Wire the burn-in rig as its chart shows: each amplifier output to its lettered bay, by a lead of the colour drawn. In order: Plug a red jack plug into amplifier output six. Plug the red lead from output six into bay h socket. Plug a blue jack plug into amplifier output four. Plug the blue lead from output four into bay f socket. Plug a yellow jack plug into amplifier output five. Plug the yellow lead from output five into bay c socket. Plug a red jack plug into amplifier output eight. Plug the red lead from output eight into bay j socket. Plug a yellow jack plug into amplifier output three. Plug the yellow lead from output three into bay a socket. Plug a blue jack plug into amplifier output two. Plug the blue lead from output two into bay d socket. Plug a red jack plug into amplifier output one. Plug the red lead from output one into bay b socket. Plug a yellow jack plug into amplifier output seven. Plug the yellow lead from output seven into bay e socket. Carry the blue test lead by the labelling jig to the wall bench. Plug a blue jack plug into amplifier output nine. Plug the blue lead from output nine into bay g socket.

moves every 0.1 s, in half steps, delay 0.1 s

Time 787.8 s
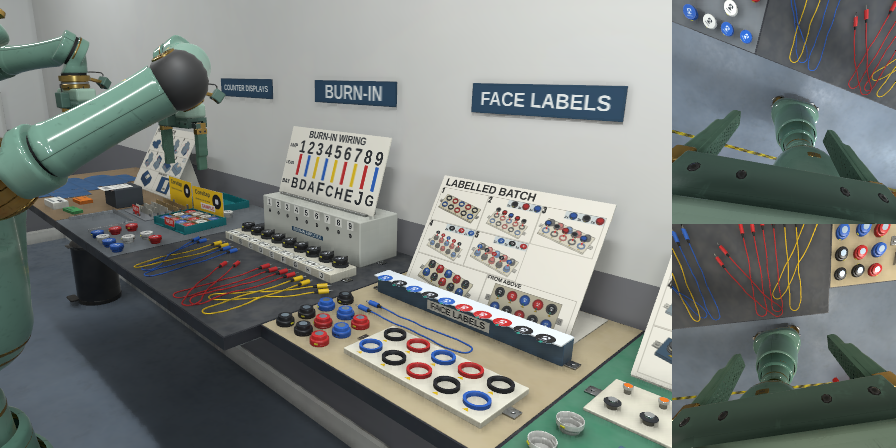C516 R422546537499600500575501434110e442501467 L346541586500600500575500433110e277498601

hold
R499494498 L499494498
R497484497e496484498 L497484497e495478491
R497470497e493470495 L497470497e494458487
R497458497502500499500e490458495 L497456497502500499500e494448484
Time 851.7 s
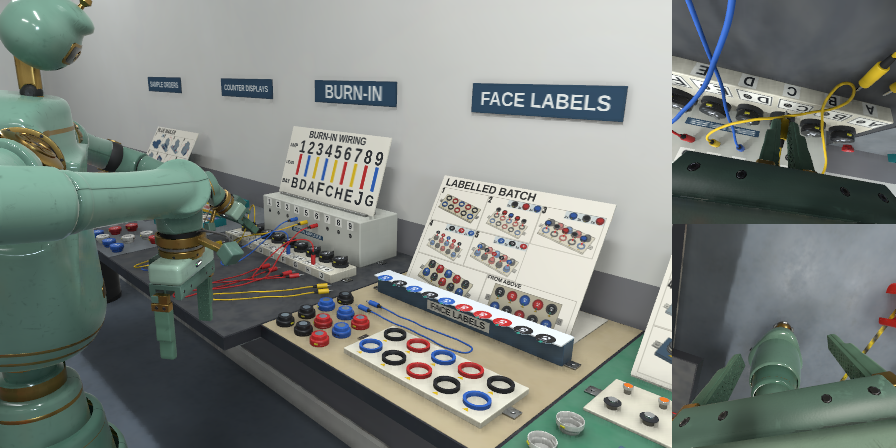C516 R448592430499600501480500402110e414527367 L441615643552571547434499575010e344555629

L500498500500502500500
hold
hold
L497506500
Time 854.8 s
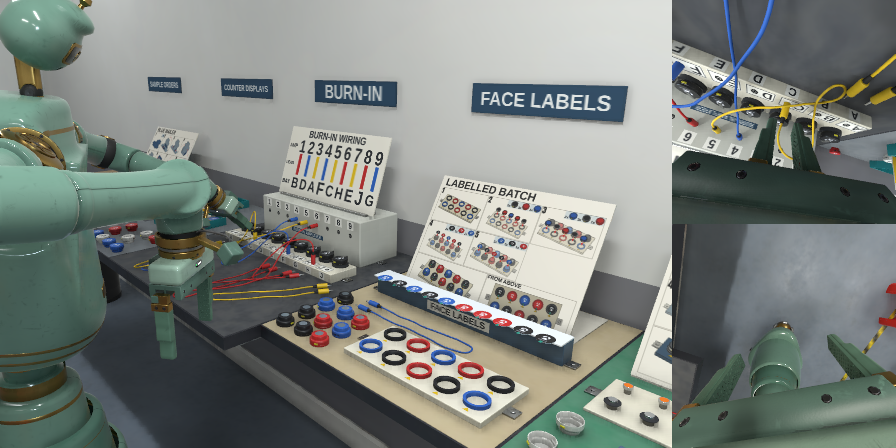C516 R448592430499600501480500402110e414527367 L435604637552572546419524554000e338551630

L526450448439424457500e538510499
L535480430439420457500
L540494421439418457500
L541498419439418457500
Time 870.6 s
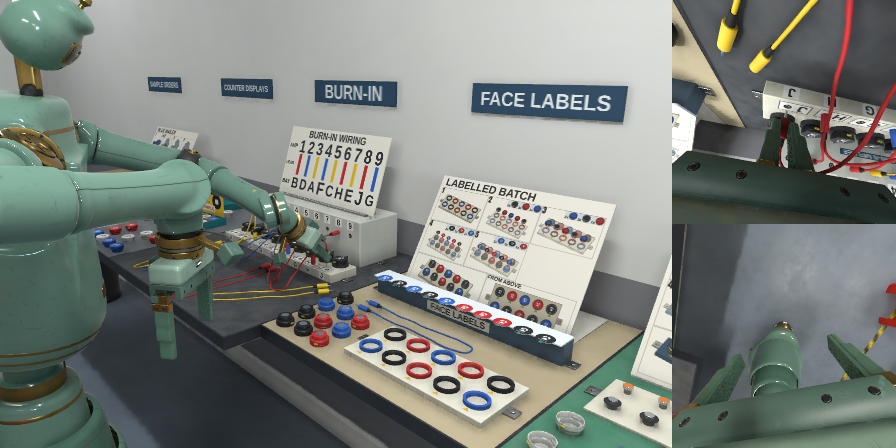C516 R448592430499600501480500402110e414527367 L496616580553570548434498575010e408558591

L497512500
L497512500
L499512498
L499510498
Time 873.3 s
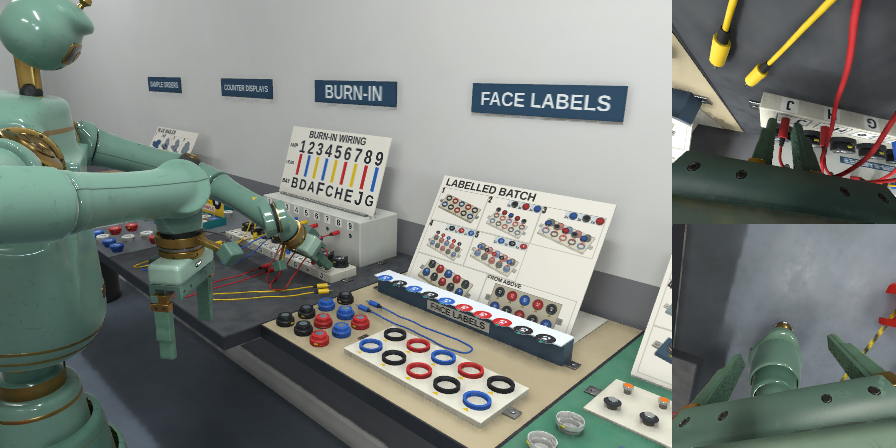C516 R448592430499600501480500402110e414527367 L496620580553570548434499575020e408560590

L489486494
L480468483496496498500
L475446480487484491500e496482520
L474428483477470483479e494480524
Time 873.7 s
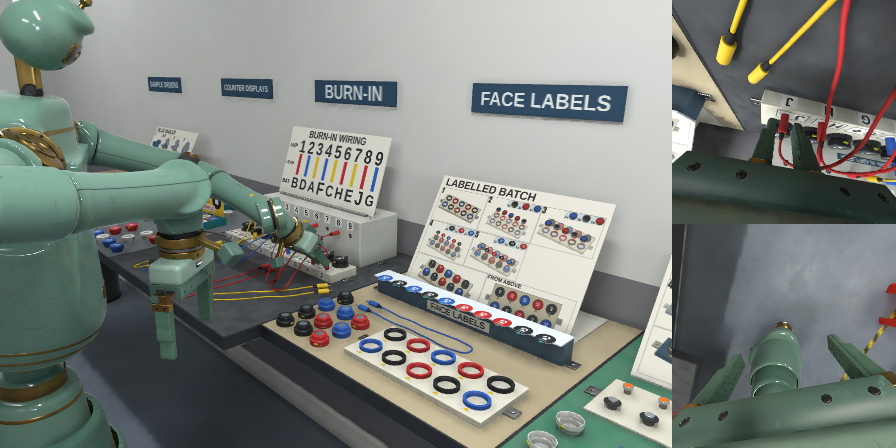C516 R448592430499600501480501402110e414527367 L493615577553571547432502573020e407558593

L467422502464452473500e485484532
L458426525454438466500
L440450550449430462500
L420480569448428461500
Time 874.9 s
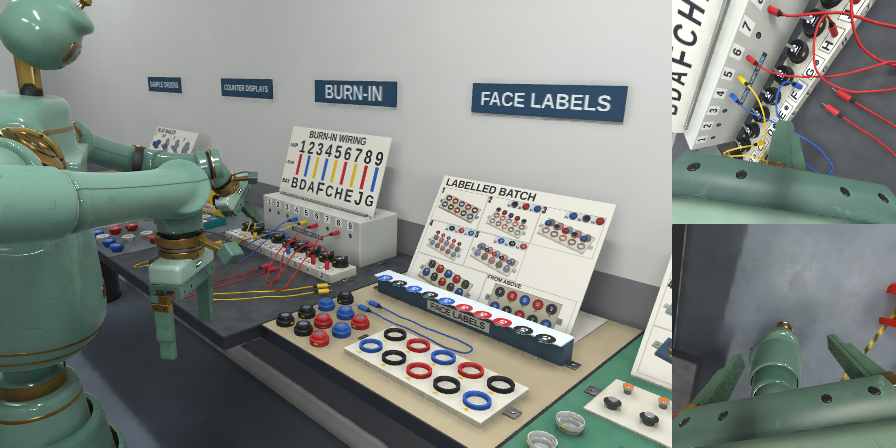C516 R448592431499600501480501402110e414527367 L444598613546578544481556420000e354556628

L404500578454422466500
L405500577454424466500
L408500574458428467500
L417500569465436472500
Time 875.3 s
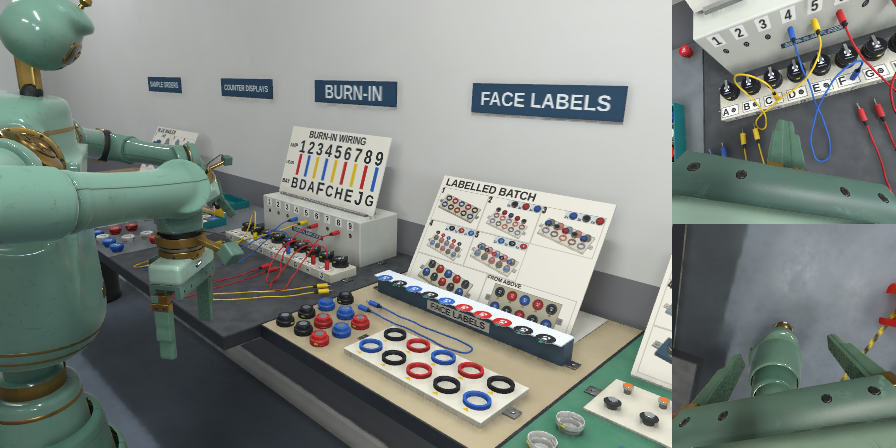C516 R448592431499600501480501402110e414527367 L420598632542581542550518416000e329541630

L440498550475454480500
L462498530485472489500
L482500516493488495500
hold
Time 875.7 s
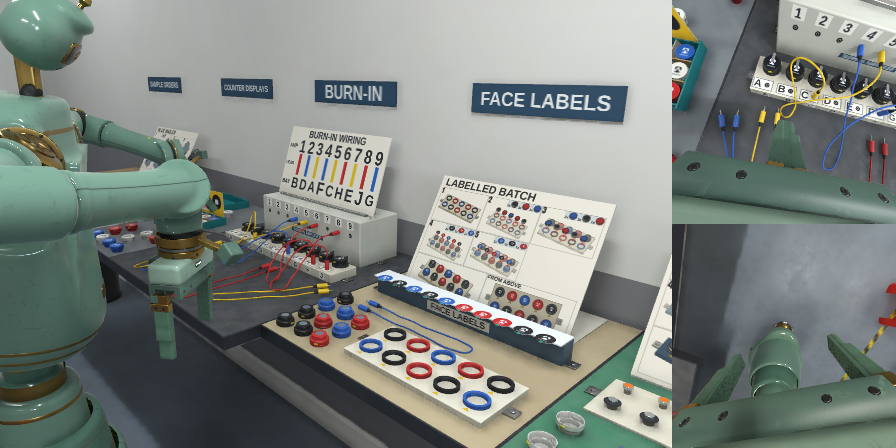C516 R448592430499600501480501402110e414527367 L411598640540582542570501429000e320532628

hold
hold
L509516508506500495500
L519536518512500490500
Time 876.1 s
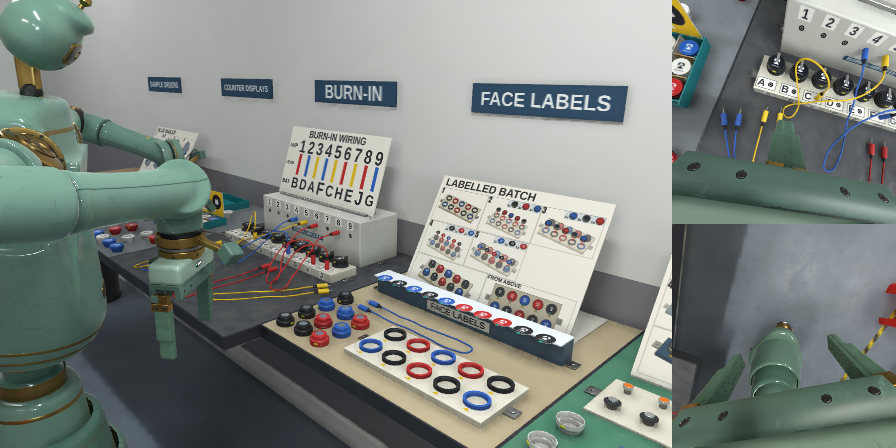C516 R448592430499600501480501402110e414527367 L411598640541581542571501429000e321533629

L525564526514500485500
L528586529517500483500
L517590517512500490500
L505578503
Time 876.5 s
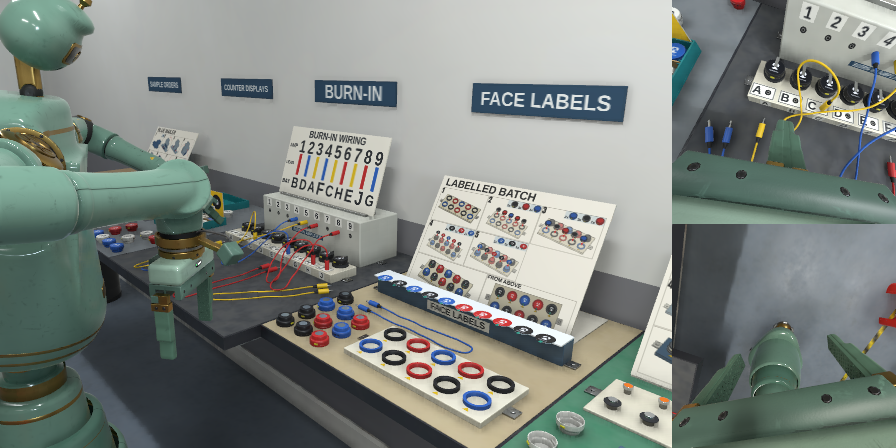C516 R448592431499600501480500402110e414527367 L417614646549572550571501429000e327544629

L499550498502500499500
L499522498502500499520
L499508498
hold
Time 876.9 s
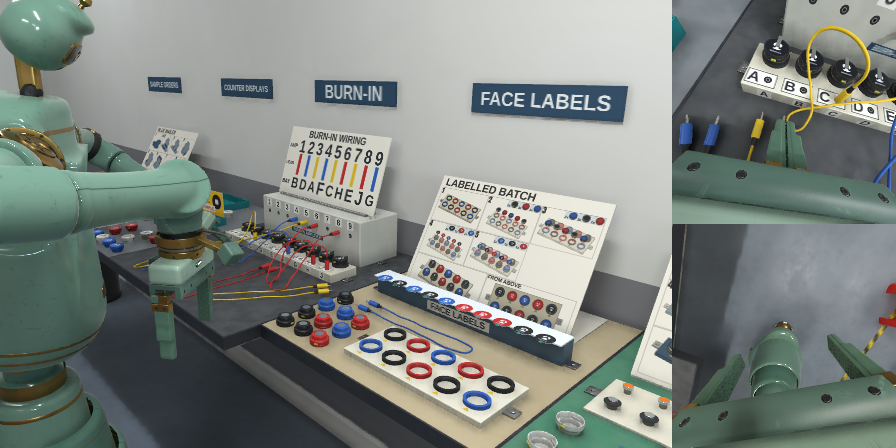C516 R448592430499600501480500402110e414527367 L417623646549570551571502429020e328548629

hold
L500498500
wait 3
L500508500500502500500
L502516499
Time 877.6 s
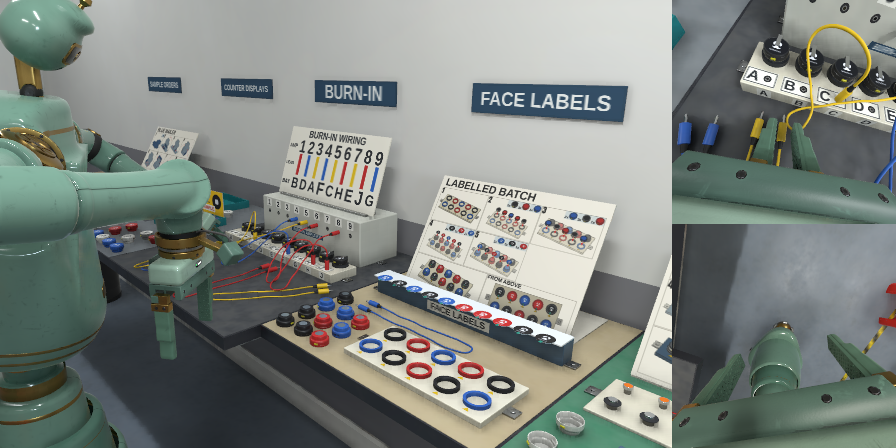C516 R448592430499600501480500402110e414527367 L417623646549570551571502429020e328548629

L502518499500502500500
L500514500
L500510500
L499506498500500500480
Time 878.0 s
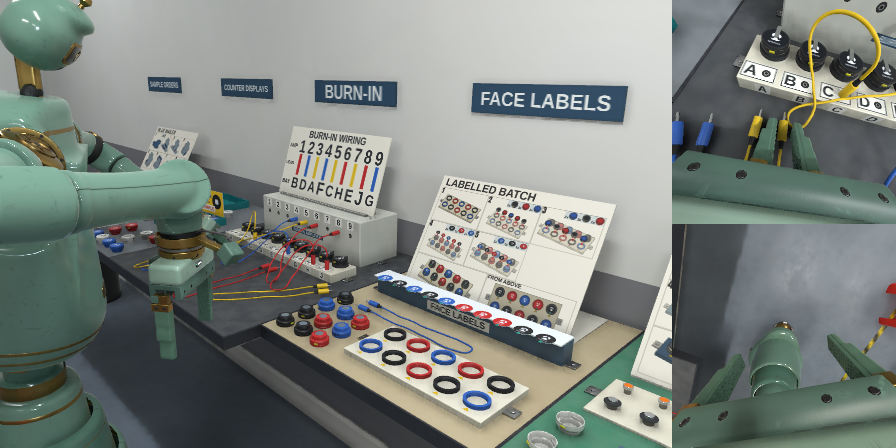C516 R448592430499600501480500402110e414527367 L417627646550570550570502428020e329550629

hold
hold
hold
hold
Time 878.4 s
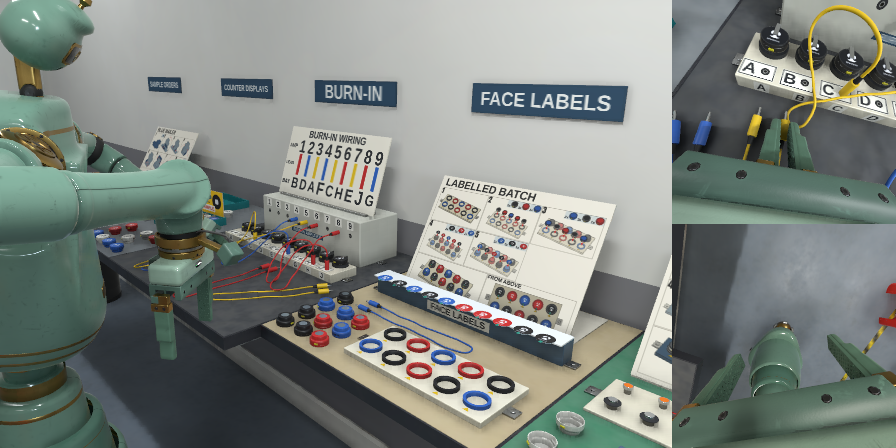C516 R448592430499600501480501402110e414527367 L417627645550570550570502428011e329550629

L492500497
L488494492
L491478492
L496456495
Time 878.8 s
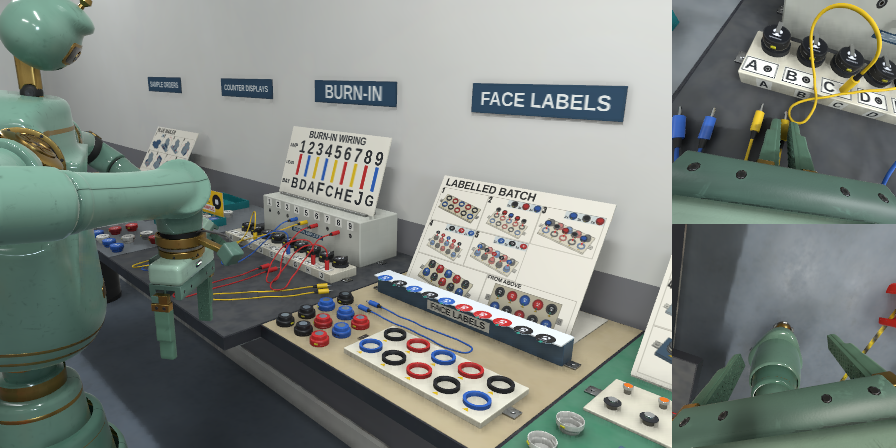C516 R448592431499600501480500402110e414527367 L415625644550570550570502428011e328548629

L497426497
L503402500500502500500
L520394504500504500500
L542404509500504500500
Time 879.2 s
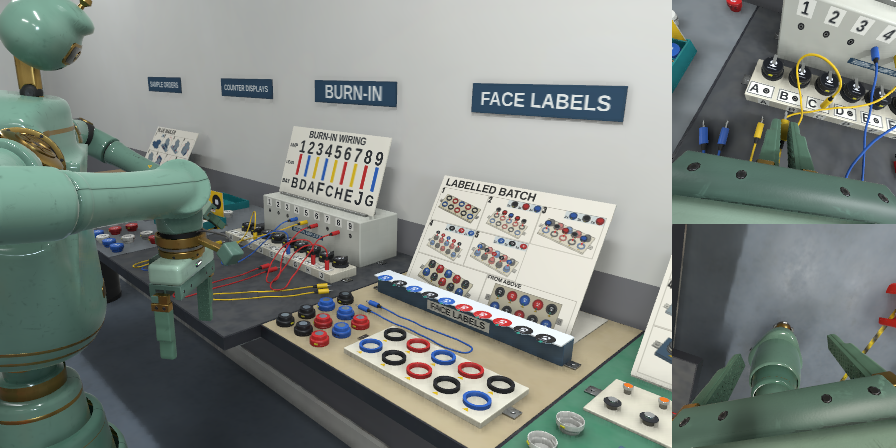C516 R448592430499600501480500402110e414527367 L418603645551570550569502427011e324539629

L574434512500506500500
L601466519500506500500e570552508
L615486522
L617494523502502499500
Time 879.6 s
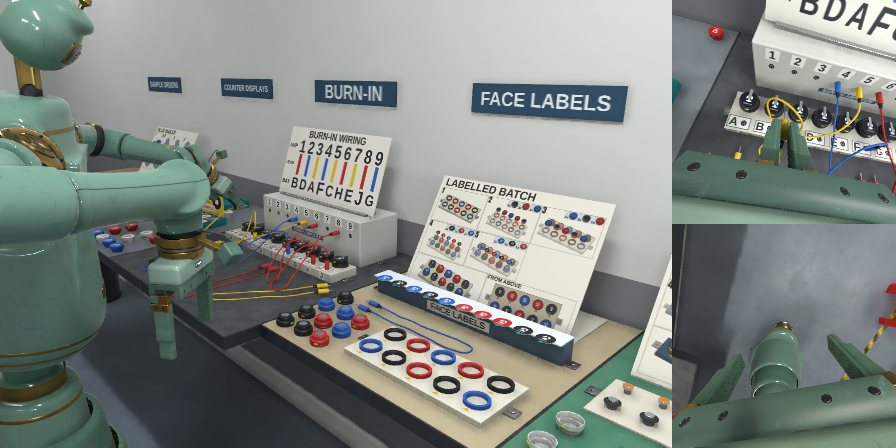C516 R448592431499600501480500402110e414527367 L437597648552571547566502425011e338548630

L602504517
L583514513
L552536511
L525552507
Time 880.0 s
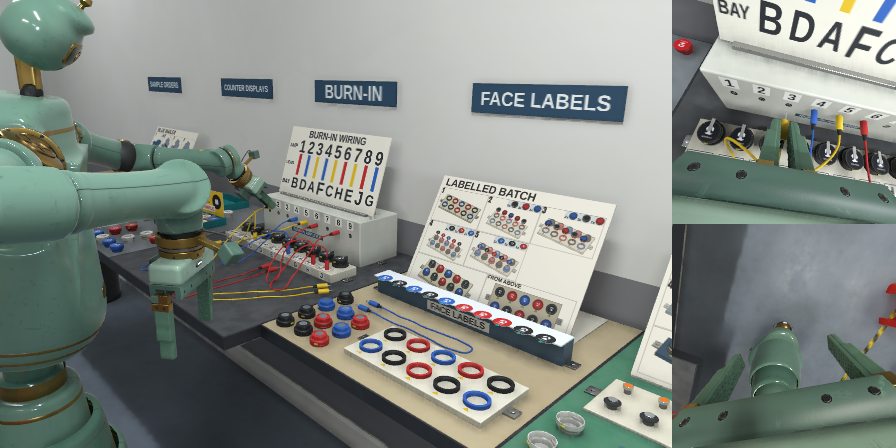C516 R448592430499600501480500402110e414527367 L456601652552571547566502425011e355557627

L511546506
L508530506
L504516505
hold
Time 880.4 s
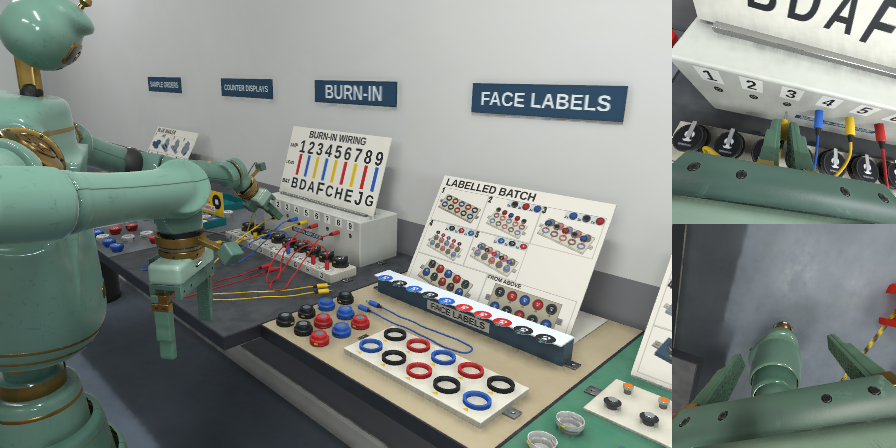C516 R448592430499600501480500402110e414527367 L458608653552571548566502425010e358561626

L498500501
hold
hold
hold
L501498502
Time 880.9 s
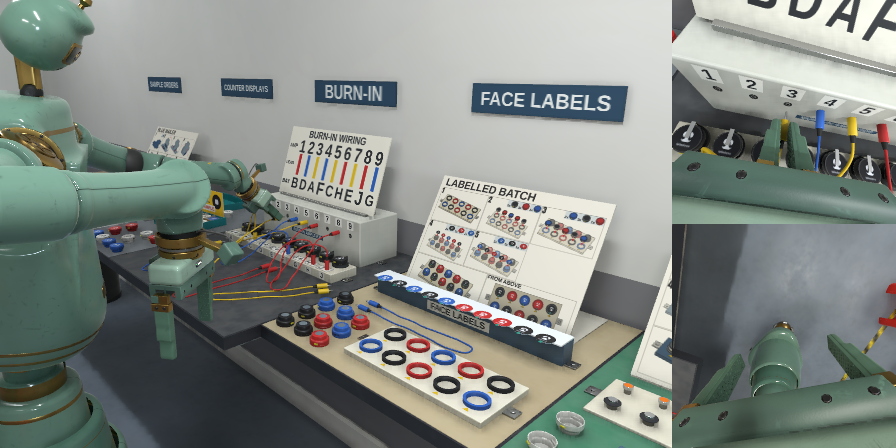C516 R448592430499600501480500402110e414527367 L458608653552571548566502425010e358561626

L505496506499500498500
L509496508
L511498509
L509500508
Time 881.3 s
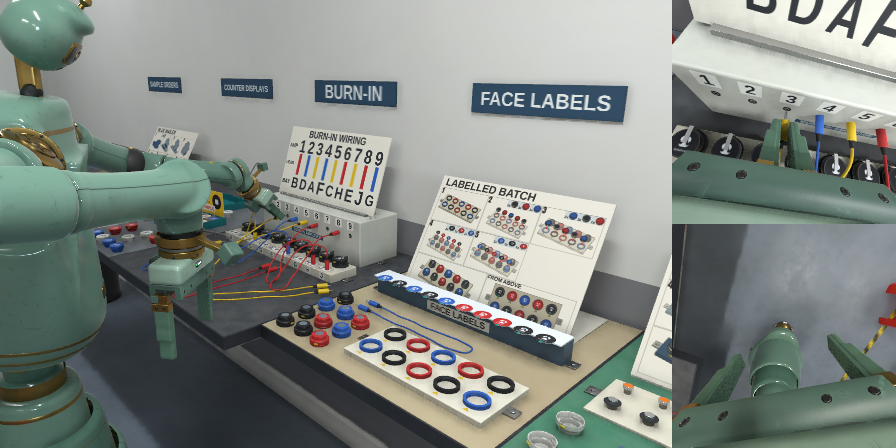C516 R448592430499600501480500402110e414527367 L460608655553571547566501425010e359561625

L507500508
L503498503
hold
L501498502
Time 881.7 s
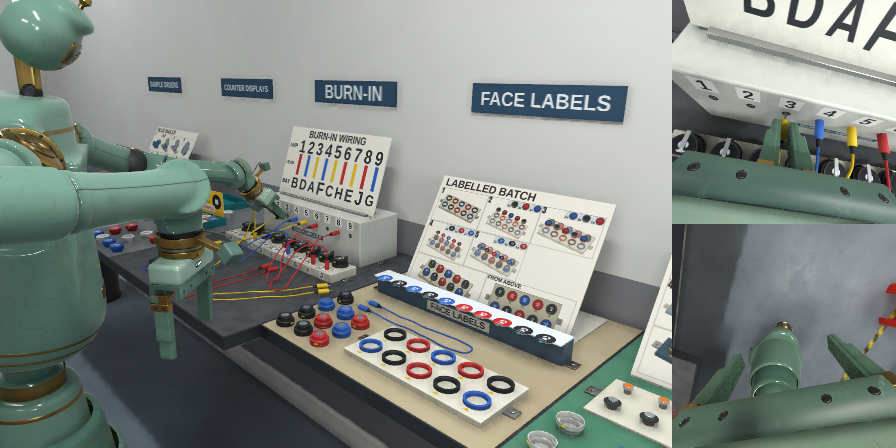C516 R448592430499600501480500402110e414527367 L461608655553571547566501425010e360561625

hold
hold
hold
L509498508
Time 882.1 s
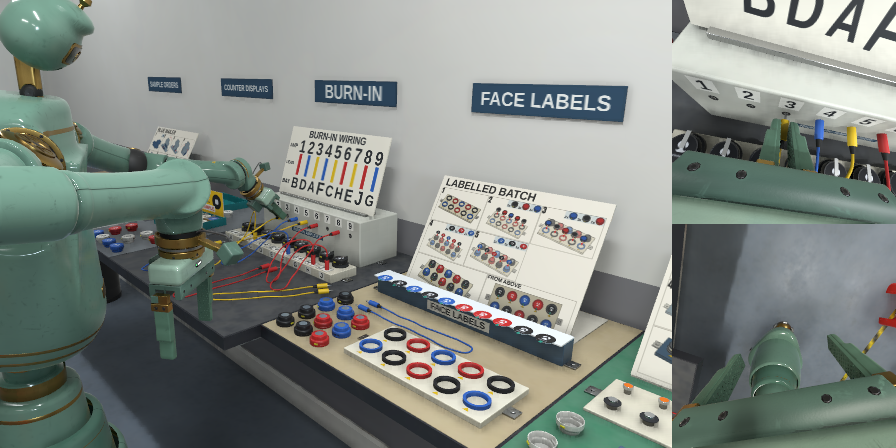C516 R448592430499600501480500402110e414527367 L461608655553571547566501425010e360561625

L515498514
L519498516
L520498517
hold
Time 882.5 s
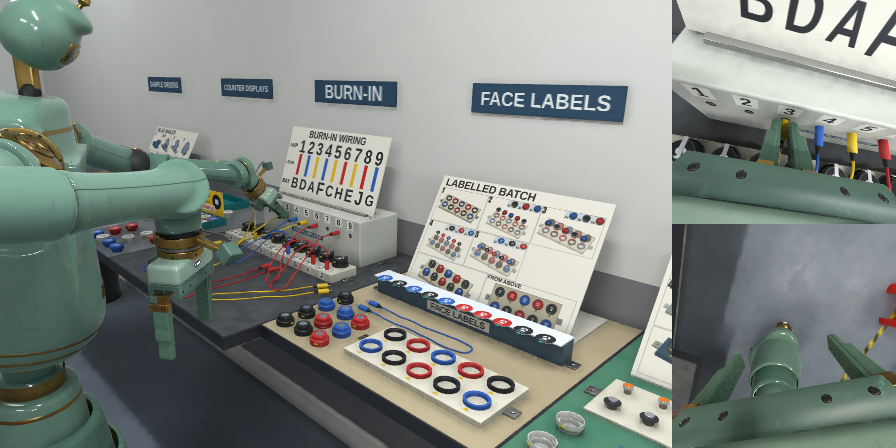C516 R448592430499600501480501402110e414527367 L463608657552572546566501425011e363561624

L512498511
hold
hold
L504498505e497494503
L497498500
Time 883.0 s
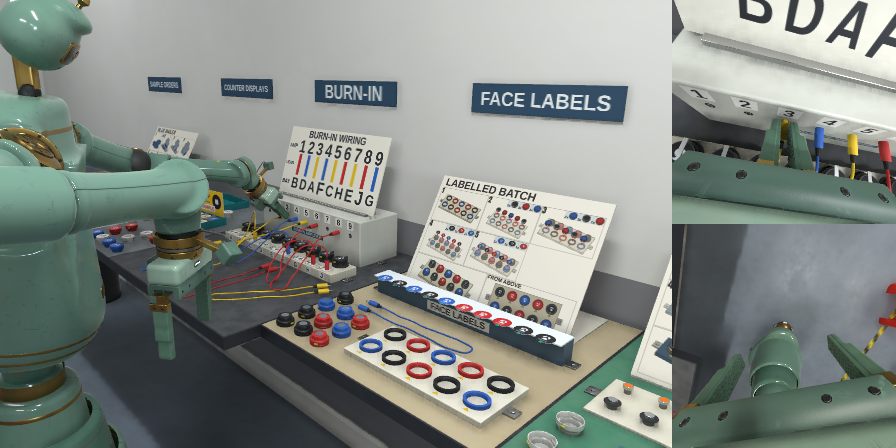C516 R448592430499600501480501402110e414527367 L463608657552572547566501425010e363561624

L497498497
hold
hold
hold
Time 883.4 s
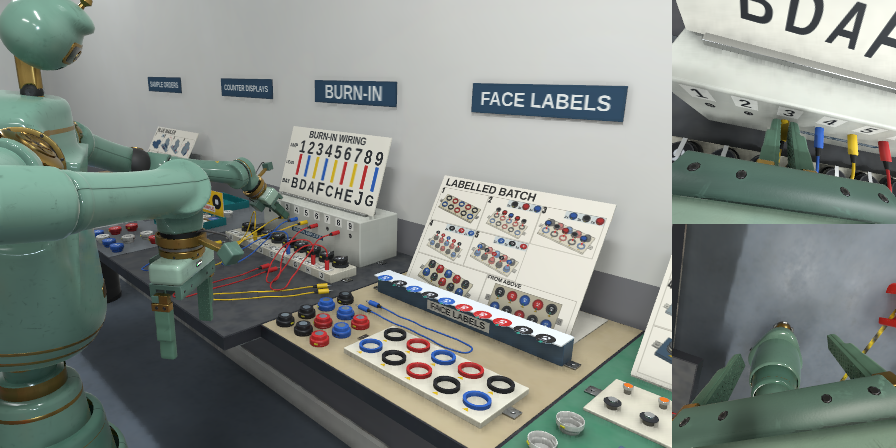C516 R448592431499600501480500402110e414527367 L463608657553571547566501425010e362560625

L497498497500500500510
hold
L497498497
hold
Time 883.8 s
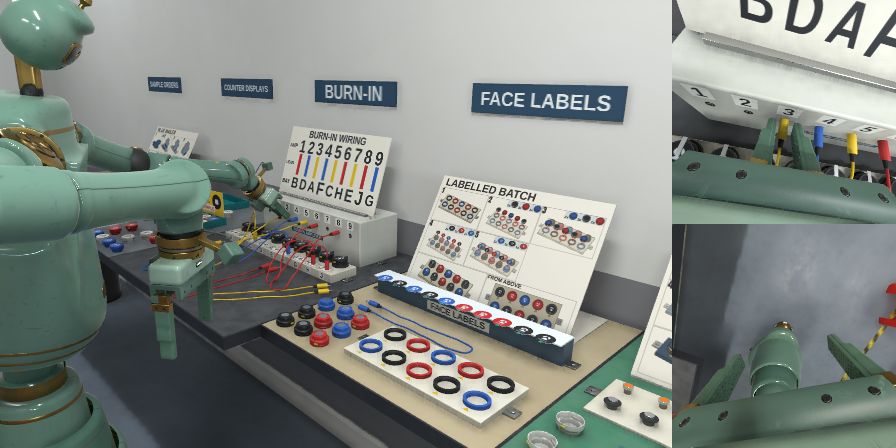C516 R448592430499600501480501402110e414527367 L462608657553571547566501425020e362560625

L499498498
L489484491
L476468481
L466460473498500501500
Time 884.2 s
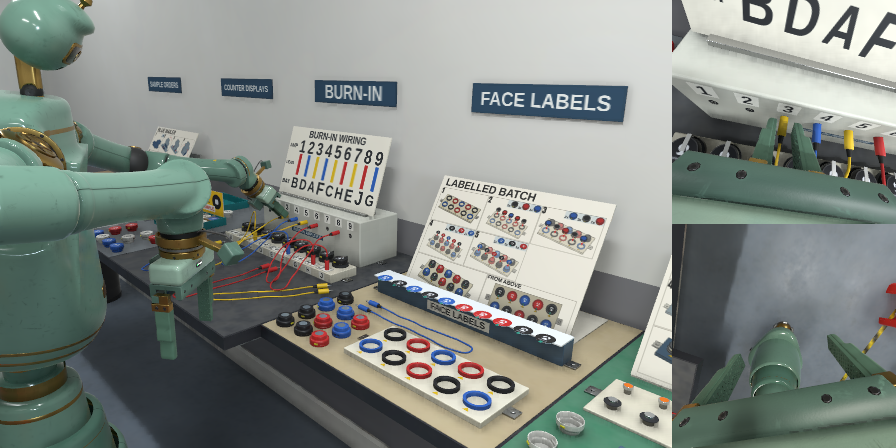C516 R448592431499600501480500402110e414527367 L460604655553571547566501425020e359559626

L461458473497500505500
L447470482495500507500
L431486488492500507500
L406496489492500507500
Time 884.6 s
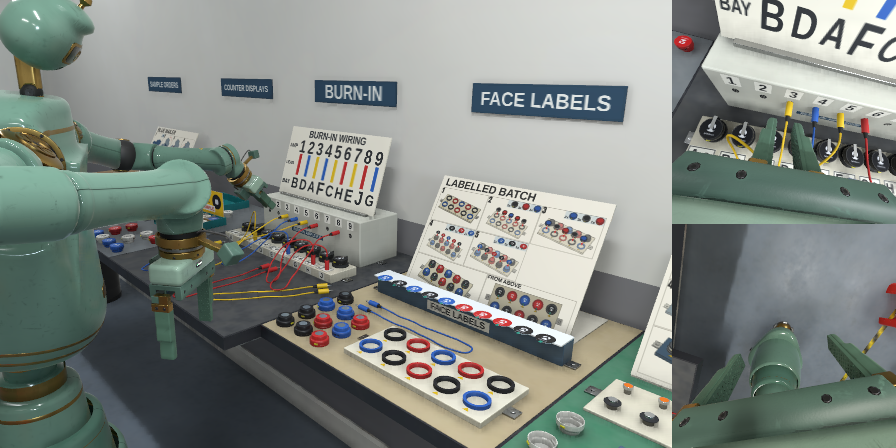C516 R448592430499600501480500402110e414527367 L446598650550575544566501425020e349553629

L386498490494498508500
L377500490492498509500
L379500488491500508500
L382502489492500507500
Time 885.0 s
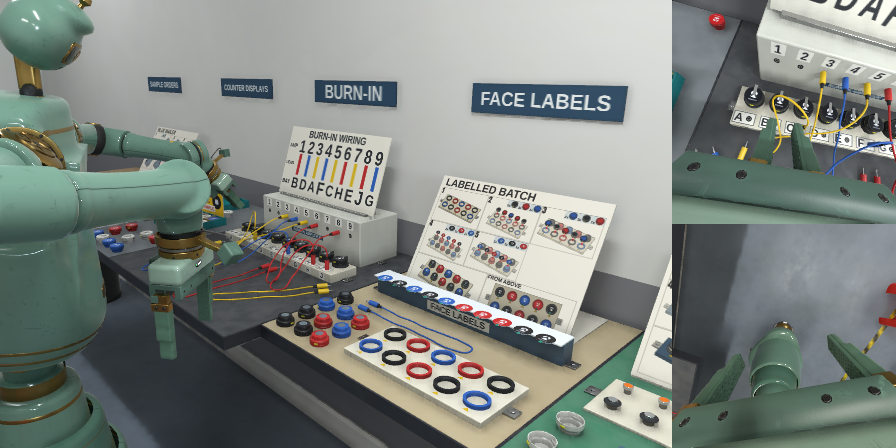C516 R448592430499600501480501402110e414527367 L423597648546579542566501425020e327539630

L390502489494498508500
L421500491
L452500497497500503500
L477502498497500503500
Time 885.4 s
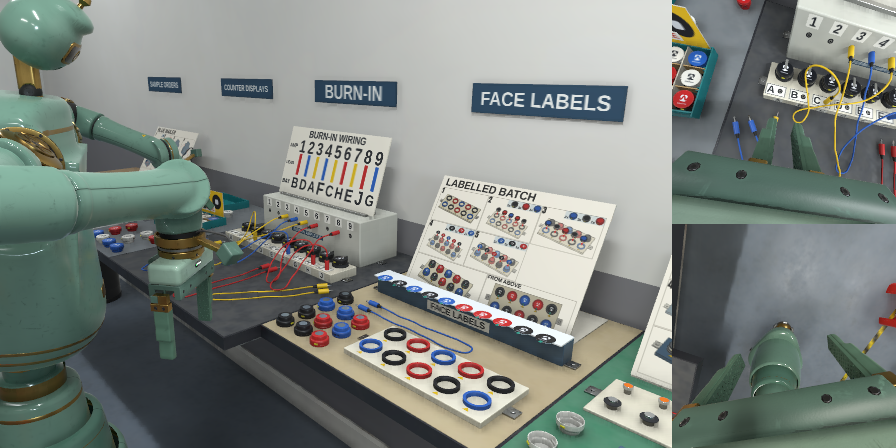C516 R448592430499600501480501402110e414527367 L405597646543581540567501426020e315525626

L492500499
Le497504500
hold
hold
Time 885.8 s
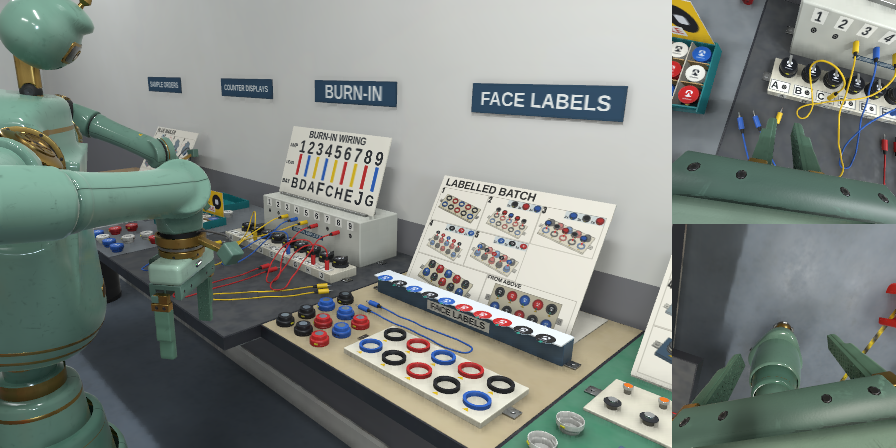C516 R448592430499600501480500402110e414526367 L404597646542582539567501426020e314525626

L507514508502506496500
L516528518506510492500
L524550527511516485500
L526568527516520481500
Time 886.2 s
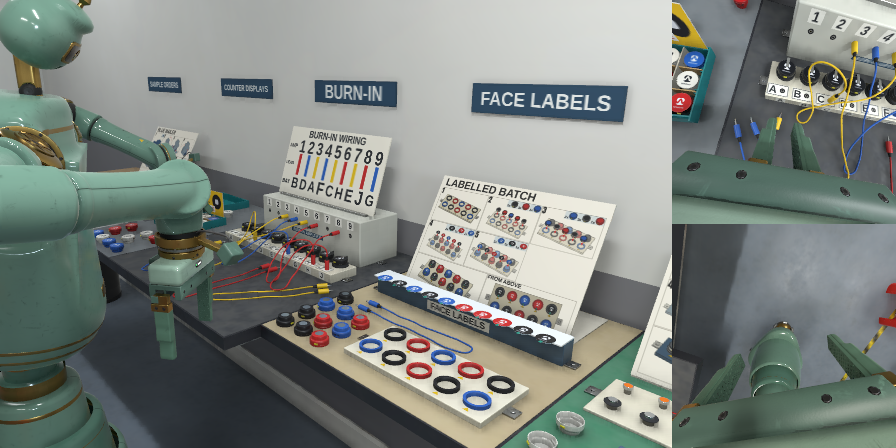C516 R448592430499600501480501402110e414526367 L408606650552576540560501420020e316528627

L519574518511516485500
L508570506506510492500
L501550502
L499526498
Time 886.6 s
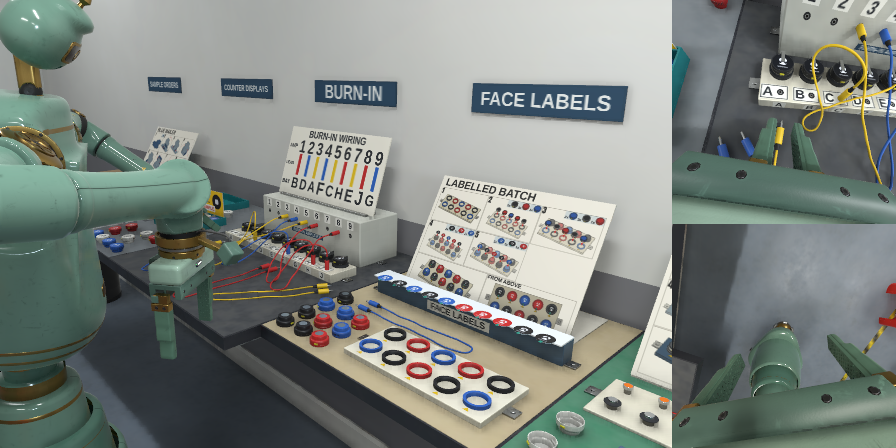C516 R448592431499600501480500402110e414526367 L410619652559571539554501416020e320535628

L499510498
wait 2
L500498500
L500500500
L500514500
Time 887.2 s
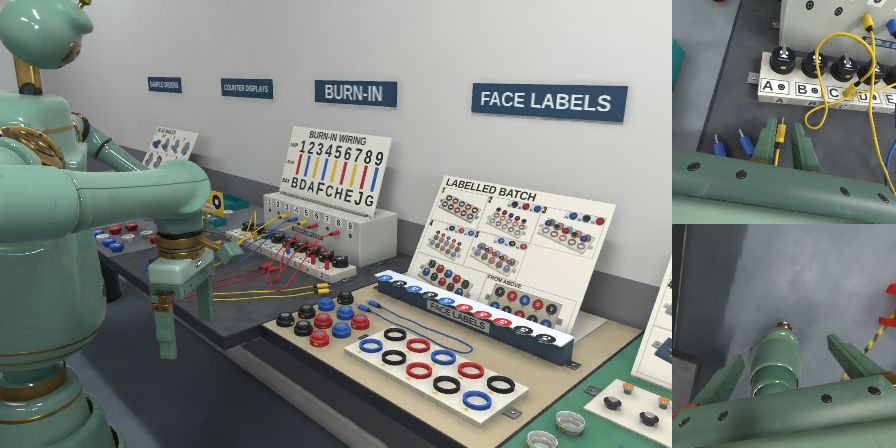C516 R448592430499600501480500402110e414526367 L410620652559571539554501416020e321536628

L500528500
L500532500
L499526498
L499516498
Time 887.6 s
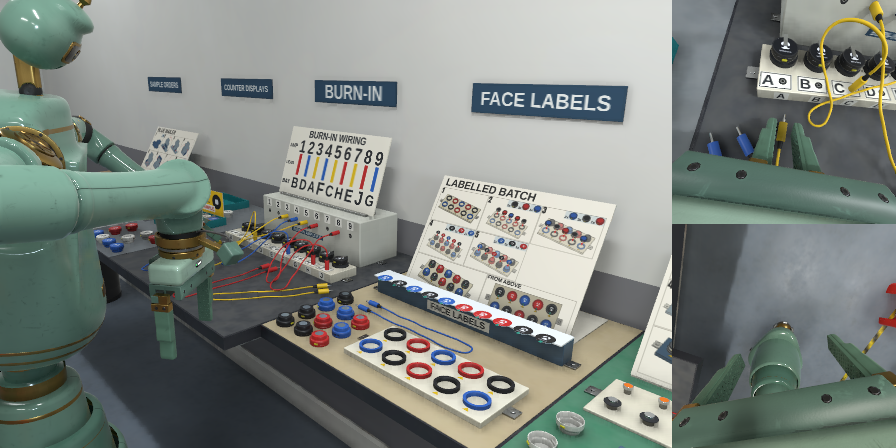C516 R448592431499600501480500402110e414526367 L410626652559571539554501416020e323540629

L500508500502500499479
L500504500
L498504501
hold
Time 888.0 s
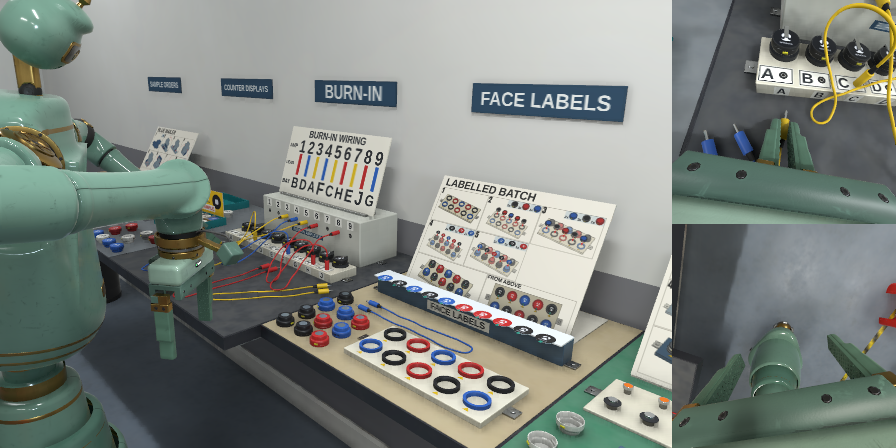C516 R448592430499600501480501402110e414526367 L410627652559570540554502416011e323541629

L498500501
L498484501
L498460501
L500426500504504505500
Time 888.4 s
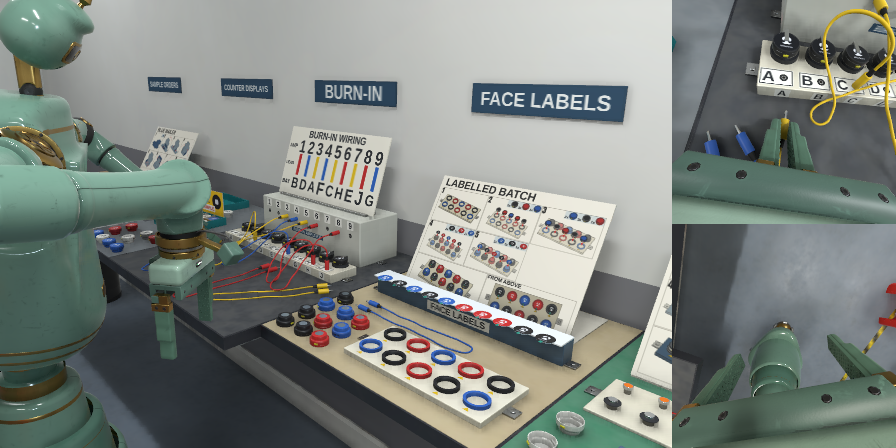C516 R448592431499600501480500402110e414526367 L410623652559570540554502416010e322538629

L503404503511512509500
L507414508526530517500
L512438511542548527500
L515468514555562537500
